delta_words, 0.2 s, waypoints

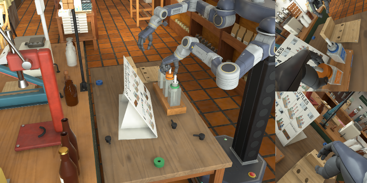R 39 635 1575, 0 100 0, -89 0 -46, 23, tips 15 28 124, 24 66 125, 7 66 125, -10 40 66, -21 39 59. L 170 689 1326, 2 100 2, 85 0 -52, 38, tips 15 -20 124, 24 -72 126, 7 -73 125, -9 -41 57, -21 -41 52. Base. Camera 861, -1 52 85, 100 2 0

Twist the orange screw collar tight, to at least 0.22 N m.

R right 0 close 1t500500500i500499500m500500500r500500500l501501500 L down 1 near 1 tipaway 1 cw 21 close 15t501473493i498515497m500513496r499499499l500500500 B500500500
